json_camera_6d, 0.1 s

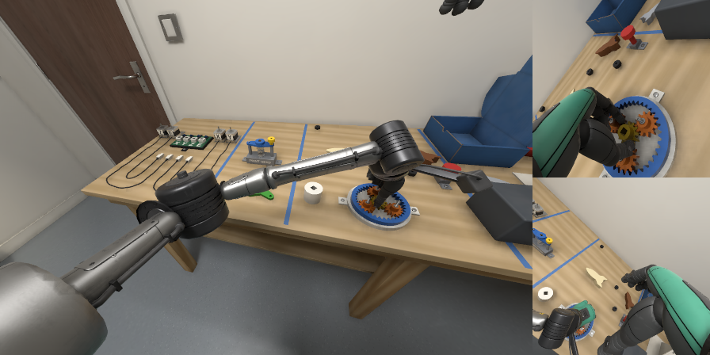R 238 -189 186, 6 75 66, 9 -66 74, 96, tips 15 -12 123, 21 106 124, 4 106 125, -13 107 122, -28 104 102. L 289 50 445, 7 74 67, -68 53 -51, 18, tips 15 -24 124, 15 -69 126, 7 -44 66, -10 -42 58, -22 -41 53. Base. Camera 384, -7 -75 -66
{"right": {"position": [0.238, -0.189, 0.186], "rotation": [-0.994, -0.015, 0.112, 0.093, -0.664, 0.742], "gripper": 0.096, "thumb": [0.015, -0.012, 0.123], "index": [0.021, 0.106, 0.124], "middle": [0.004, 0.106, 0.125], "ring": [-0.013, 0.107, 0.122], "little": [-0.028, 0.104, 0.102]}, "left": {"position": [0.289, 0.050, 0.445], "rotation": [0.734, 0.417, -0.536, -0.676, 0.528, -0.515], "gripper": 0.018, "thumb": [0.015, -0.024, 0.124], "index": [0.015, -0.069, 0.126], "middle": [0.007, -0.044, 0.066], "ring": [-0.010, -0.042, 0.058], "little": [-0.022, -0.041, 0.053]}, "base": [0.000, 0.000, 0.000]}

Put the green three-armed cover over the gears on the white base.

{"right": {"position": [0.238, -0.189, 0.186], "rotation": [-0.994, -0.014, 0.112, 0.093, -0.664, 0.742], "gripper": 0.096, "thumb": [0.015, -0.012, 0.123], "index": [0.021, 0.106, 0.124], "middle": [0.004, 0.106, 0.125], "ring": [-0.013, 0.107, 0.122], "little": [-0.028, 0.104, 0.102]}, "left": {"position": [0.287, 0.044, 0.438], "rotation": [0.734, 0.417, -0.536, -0.676, 0.528, -0.515], "gripper": 0.017, "thumb": [0.015, -0.025, 0.124], "index": [0.015, -0.070, 0.126], "middle": [0.007, -0.043, 0.071], "ring": [-0.010, -0.040, 0.064], "little": [-0.022, -0.040, 0.056]}, "base": [0.000, 0.000, 0.000]}
